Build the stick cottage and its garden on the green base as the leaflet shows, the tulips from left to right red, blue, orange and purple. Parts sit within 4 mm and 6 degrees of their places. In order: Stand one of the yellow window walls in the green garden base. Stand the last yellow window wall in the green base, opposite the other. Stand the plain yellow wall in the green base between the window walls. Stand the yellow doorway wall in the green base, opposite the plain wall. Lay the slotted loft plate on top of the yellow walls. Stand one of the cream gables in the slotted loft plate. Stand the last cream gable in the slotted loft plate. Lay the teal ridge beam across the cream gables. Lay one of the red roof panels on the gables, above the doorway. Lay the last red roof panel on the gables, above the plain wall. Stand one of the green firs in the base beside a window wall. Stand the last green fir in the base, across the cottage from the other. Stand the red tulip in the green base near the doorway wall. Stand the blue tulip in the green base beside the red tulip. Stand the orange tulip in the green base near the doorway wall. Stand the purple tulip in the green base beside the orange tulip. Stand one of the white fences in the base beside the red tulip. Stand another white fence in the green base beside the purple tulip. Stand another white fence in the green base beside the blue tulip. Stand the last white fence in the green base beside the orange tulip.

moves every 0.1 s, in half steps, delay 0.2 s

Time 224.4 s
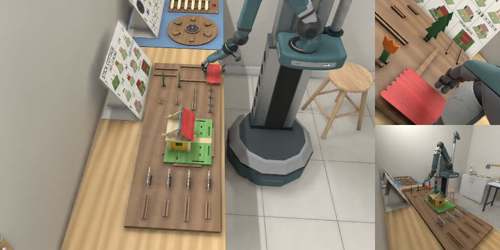C550 R544801593500600500400500506077t515501625i521592626m504593625e595663595

Rt500504500i500495500m500495500
Rm500495500
Rt500504500i500495500m500495500
Rt500503500i500495500m500495500
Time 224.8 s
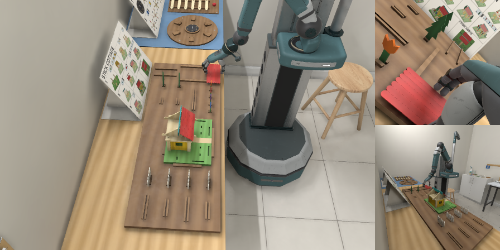C550 R544801593500600500400500506064t515506625i521585625m504585625e595663595

Rt500504500i500495500m500495500
Ri500495500m500495500
R500500500t500504500i500495500m500495500
Rt500504500i500495500m500495500
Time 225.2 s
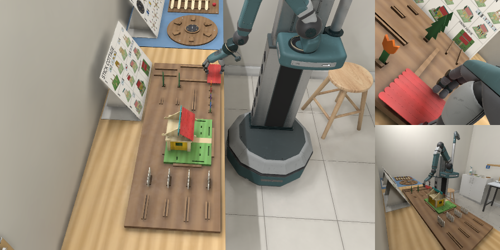C550 R543801593500600500400500506055t515510625i521579626m504580625e595663594

Rt500499500i500495500m500499500
Rt500503500i500498500m500499500
Rt500508499i500495499m500497499
Rt501514499i500492499m500496499
Rt501515499m500495499
hold
Ri499492498
